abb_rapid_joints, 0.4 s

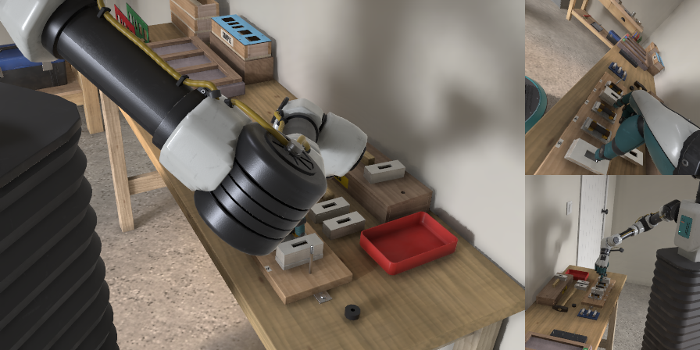R joints -23 60 109 84 -45 -47, 331 -368 887, 4 4 -100, 65 76 6, 61, tips 15 -5 125, 15 99 126, 6 43 74, -10 40 66, -21 39 60. Torso joints 462. Base. Camera -444 -652 1504, 77 32 -55, 40 -92 1
MoveAbsJ [-23.4,60.5,109.1,83.8,-45.3,-47.5], vmax, fine, tool0;
g_MoveTo 61.2;
Set_thumb [14.8,-5.2,124.7];
Set_index [15.0,98.9,125.6];
Set_middle [6.4,43.1,73.7];
Set_ring [-9.6,40.0,66.0];
Set_little [-21.5,39.1,59.6];
Set_torso [461.9];
Set_base [0.0,0.0,0.0];

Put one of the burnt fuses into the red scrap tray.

MoveAbsJ [-23.4,60.5,109.1,83.8,-45.3,-47.4], vmax, fine, tool0;
g_MoveTo 43.2;
Set_thumb [14.9,7.3,124.4];
Set_index [15.0,84.9,125.3];
Set_middle [6.4,43.3,73.2];
Set_ring [-9.6,40.0,66.1];
Set_little [-21.3,39.0,59.6];
